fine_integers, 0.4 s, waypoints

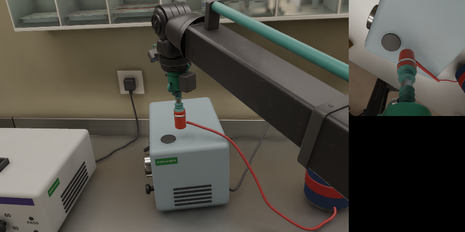R 26 977 263, 0 0 -100, 94 34 0, 0. Camera -257 393 581, 37 81 -46, 89 -45 -7
2585,97658,26256,-17986,-25730,26,0

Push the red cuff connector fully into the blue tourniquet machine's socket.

-331,98665,25985,-17858,-25836,24,0
